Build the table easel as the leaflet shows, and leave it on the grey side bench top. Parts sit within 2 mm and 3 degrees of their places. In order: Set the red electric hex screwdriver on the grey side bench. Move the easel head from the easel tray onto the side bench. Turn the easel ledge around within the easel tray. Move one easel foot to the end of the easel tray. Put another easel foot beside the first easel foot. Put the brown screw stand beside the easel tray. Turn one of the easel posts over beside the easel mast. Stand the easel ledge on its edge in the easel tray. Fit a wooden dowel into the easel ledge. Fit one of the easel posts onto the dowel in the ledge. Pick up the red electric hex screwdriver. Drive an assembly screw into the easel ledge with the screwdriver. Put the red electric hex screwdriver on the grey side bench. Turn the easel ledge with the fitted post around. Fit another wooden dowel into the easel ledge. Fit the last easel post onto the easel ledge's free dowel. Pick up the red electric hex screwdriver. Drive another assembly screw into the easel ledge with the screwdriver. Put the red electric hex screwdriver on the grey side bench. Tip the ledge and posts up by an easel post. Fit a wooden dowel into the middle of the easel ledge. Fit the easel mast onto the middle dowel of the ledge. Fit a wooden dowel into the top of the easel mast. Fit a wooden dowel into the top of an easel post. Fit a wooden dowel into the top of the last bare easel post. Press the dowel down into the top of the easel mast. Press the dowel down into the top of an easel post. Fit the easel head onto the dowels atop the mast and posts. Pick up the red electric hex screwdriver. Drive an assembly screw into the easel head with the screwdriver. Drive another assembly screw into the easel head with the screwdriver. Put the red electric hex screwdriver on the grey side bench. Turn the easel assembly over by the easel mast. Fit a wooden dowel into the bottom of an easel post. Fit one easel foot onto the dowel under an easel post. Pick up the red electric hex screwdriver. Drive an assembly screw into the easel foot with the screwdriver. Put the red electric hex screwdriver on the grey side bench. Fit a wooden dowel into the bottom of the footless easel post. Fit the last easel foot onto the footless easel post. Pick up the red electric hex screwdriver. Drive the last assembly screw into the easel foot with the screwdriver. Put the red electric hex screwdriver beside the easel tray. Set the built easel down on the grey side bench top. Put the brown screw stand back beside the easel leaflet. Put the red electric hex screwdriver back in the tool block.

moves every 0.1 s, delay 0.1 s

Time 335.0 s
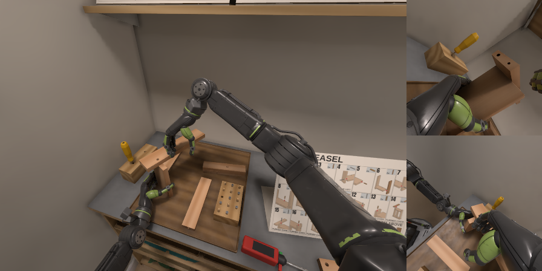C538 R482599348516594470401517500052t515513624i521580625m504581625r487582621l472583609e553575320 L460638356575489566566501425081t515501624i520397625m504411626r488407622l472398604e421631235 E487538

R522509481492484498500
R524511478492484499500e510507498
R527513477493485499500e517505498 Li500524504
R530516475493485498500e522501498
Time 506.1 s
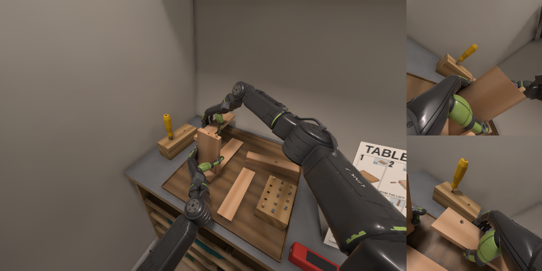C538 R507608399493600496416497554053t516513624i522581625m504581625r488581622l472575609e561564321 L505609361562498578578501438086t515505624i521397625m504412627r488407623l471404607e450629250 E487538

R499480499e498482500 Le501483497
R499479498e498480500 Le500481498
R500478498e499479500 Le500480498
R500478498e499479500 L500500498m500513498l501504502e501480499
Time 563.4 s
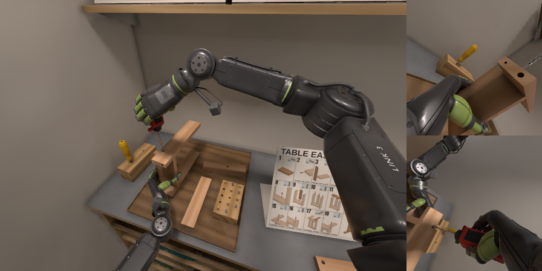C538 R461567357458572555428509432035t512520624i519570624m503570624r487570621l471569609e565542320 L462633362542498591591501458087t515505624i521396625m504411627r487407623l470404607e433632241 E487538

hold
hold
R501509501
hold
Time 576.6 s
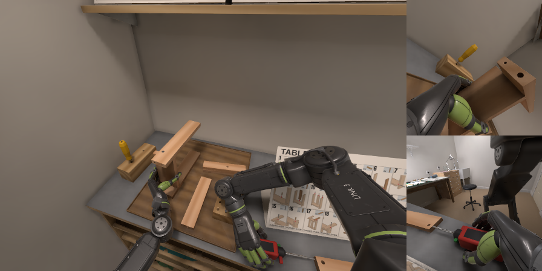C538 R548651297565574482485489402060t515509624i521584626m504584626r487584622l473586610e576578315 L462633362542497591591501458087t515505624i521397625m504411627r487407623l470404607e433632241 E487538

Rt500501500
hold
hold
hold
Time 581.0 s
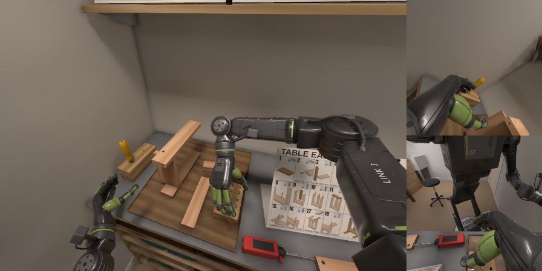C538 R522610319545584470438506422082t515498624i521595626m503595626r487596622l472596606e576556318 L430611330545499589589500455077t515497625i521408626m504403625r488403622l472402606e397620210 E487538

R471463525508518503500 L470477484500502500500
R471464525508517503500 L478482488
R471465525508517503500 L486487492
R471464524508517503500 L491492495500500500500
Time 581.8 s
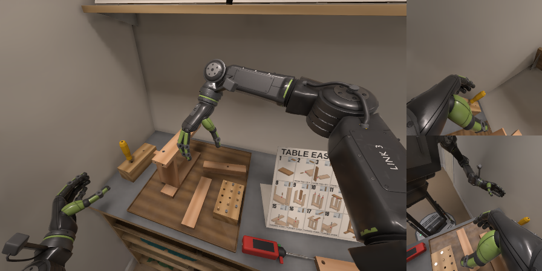C538 R496582342523594473407513466082t515498624i521595626m504595626r487596622l472596606e565540319 L418603324547500588588499453084t515503625i521404626m504404625r488403622l472402606e384607203 E487538

R479490525508517503500
R480498525508517503500
R481504525509517503500
R483510524509517503500e495500501
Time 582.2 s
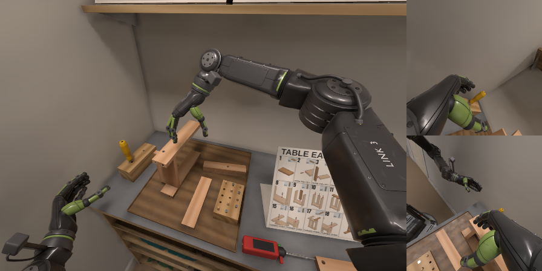C538 R485581353513597480401512493082t515498624i521595626m504595626r487596622l472596606e560538319 L418603324547499588588499453084t515503625i521404626m504404625r488403622l472402606e384607203 E487538

R485515524508517503500e496502501
R485521525508517503500e494505502
R486525525508516503500
R487526523508515503500
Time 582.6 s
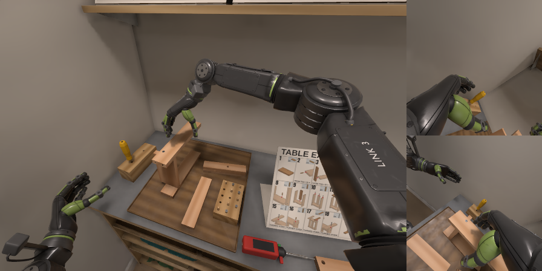C538 R478589365505599489402507519082t515498624i521595626m504595626r487596622l472596606e558540320 L418603324547499588588499453084t515503625i521404626m504404625r488403622l472402606e385607203 E487538

R488524521508515503500
R491520517507512502500
R494515512505509501500
R497509507503506501500
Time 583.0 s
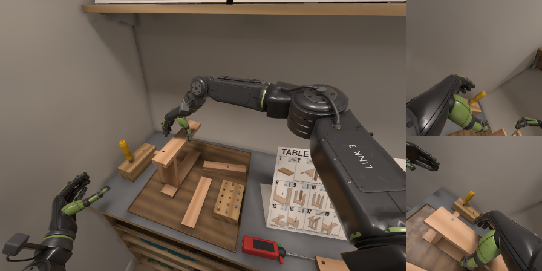C538 R473598373501600498407502538082t515498624i521595626m504595626r487596622l472596606e555543321 L418603324547499588588499453084t515503625i521404626m504404625r488403622l472402606e385607203 E487538

R499505503502503501500
hold
R501500500
hold
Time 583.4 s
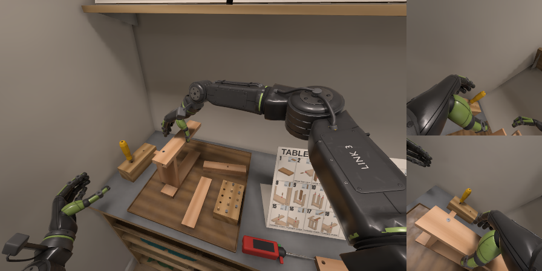C538 R472600375500600499409500540082t515498624i521595626m504595626r487596622l472596606e555543321 L418603324547499588588499453084t515503625i521404626m504404625r488403622l472402606e385607203 E487538

hold
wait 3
R502499499 L502499499
R503499499 L503499500
hold
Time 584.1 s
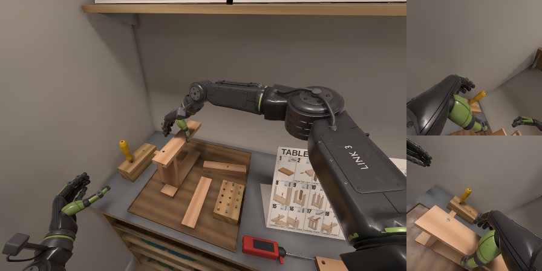C538 R472600375500600499408501540082t515498624i521595626m504595626r487596622l472596606e555543321 L418603324547499588588499453084t515503625i521404626m504404625r488403622l472402606e385607203 E487538

hold
hold
R502507497501501500500
R503516495e503502500
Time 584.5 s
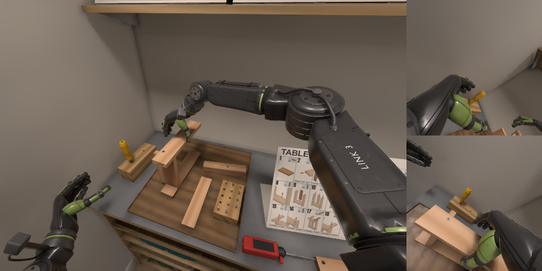C538 R473601375500600500409500541082t515498624i521595626m504595626r487596622l472596606e555544321 L418603324547499588588499453084t515503625i521404626m504404625r488403622l472402606e385607203 E487538

R504522495e502507501
R503522498e500510501
R502522499
R501518499
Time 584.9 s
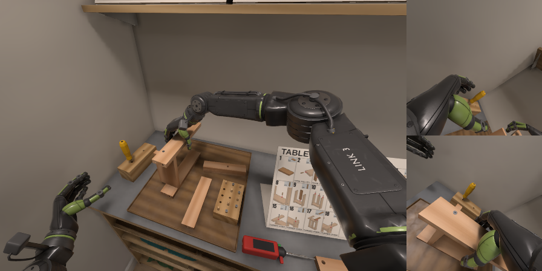C538 R473611374500600500409500541082t515498624i521595626m504595626r487596622l472596606e556547321 L418602324547499588588499453084t515503625i521404626m504404625r488403622l472402606e385607204 E487538

R501513499
R501507499
hold
hold
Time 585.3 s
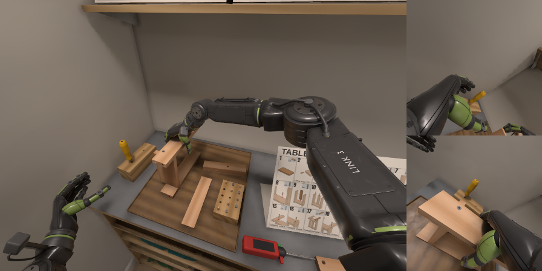C538 R473615374500600500409500541082t515498624i521595626m504595626r487596622l472597606e555549322 L418602324547499588588499453084t515503625i521404626m504404625r488403622l472402606e385607203 E487538

Rt500505500i500497500m500495500r500496500
L501499499
Rt500504500i500497500m500495500r500496500
Rt500504500i500497500m500495500r500496500
Rt500504500i500497500m500495500r500496500
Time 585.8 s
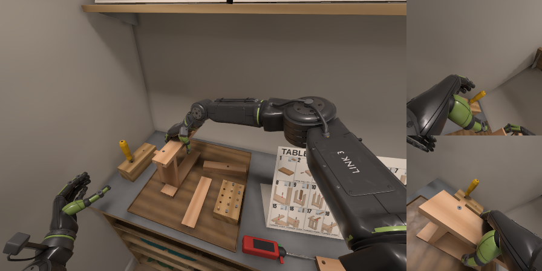C538 R473615374500600500409500541072t515503625i521592626m504590626r487591622l472597606e555549322 L418603324547499588588499453084t515503625i521404626m504404625r488403622l472402606e385607203 E487538

Rt500504500i500497500m500495500r500496500
Rt500504500i500497500m500495500r500495500
Rt500504500i500497500m500495500r500495500
Rt500504500i500497500m500495500r500495500
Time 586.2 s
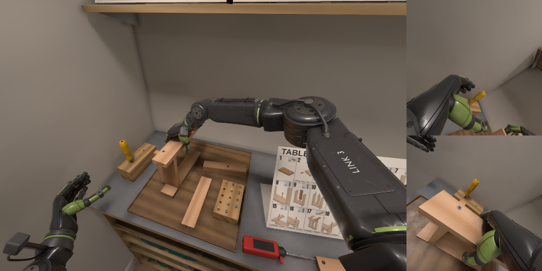C538 R473615374500600500409500541062t515508625i521588626m504583626r487586622l472597606e555549322 L418603324547499588588499453084t515503625i521404626m504404625r488403622l472402606e385607203 E487538

Rt500504500i500497500m500495500r500495500
Rt500504500i500497500m500494500r500495500
Rt500504500i500497500m500494500r500495500
Rt500503500i500496500m500494500r500495500
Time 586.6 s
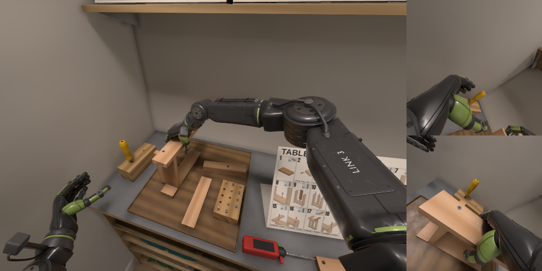C538 R473615374500600500409500541052t515513625i521584626m504576626r487579622l472597606e555549322 L418603324547499588588499453084t515503625i521404626m504404625r488403622l472402606e385607203 E487538

Rt500503500i500496500m500494500r500495500
Rt500503500i500496500m500494500r500494500
Rt500504500i500495500m500494500r500494500
Ri500495500m500494500r500494500
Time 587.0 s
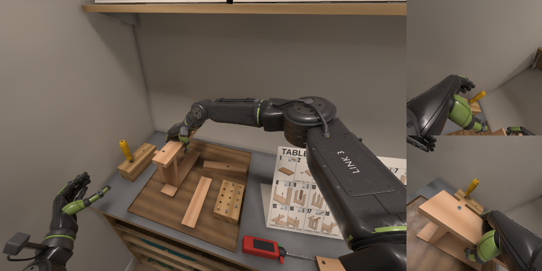C538 R473615374500600500409500541042t515517625i521579626m504568626r487572622l472597606e555549322 L418602324547499588588499453084t515503625i521404626m504404625r488403622l472402606e385607203 E487538

Rt500504500i501498500m500494500r500494500
Rt500499500i501500500m500494500r500494500
Rm500494500r500499500
Rm500494500
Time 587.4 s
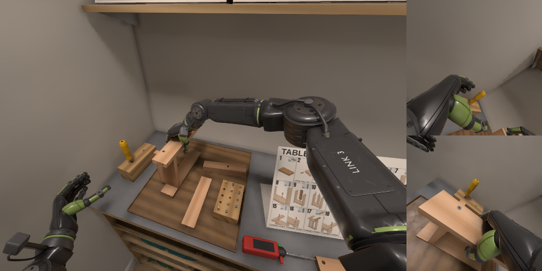C538 R473615374500600500409500541036t515518625i521577626m504561626r487566622l472597606e555549322 L418603324547499588588499453084t515503625i521404626m504404625r488403622l472402606e385607203 E487538

Rt500501500i500498500m500499500r500498499
Rt501521496i499489498m501496497r500497499l500499500
Rt503539488i499480495m501491495r500495498l500498501
Rt505547479i499476492m501487493r501493498l500499500
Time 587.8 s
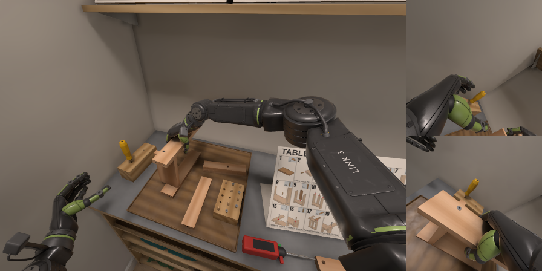C538 R473615374500600500409500541027t515522624i521571625m504558625r487565621l472596607e555549322 L418602324547499588588499453084t515503625i521404626m504404625r488403622l472402606e385607203 E487538

Rt505542481i499480494r501493498l501490503
Rt504538484i500483496r501493498l501495502
Rt501537485m500492497l501495502
Rt499538484m500493498r500496499
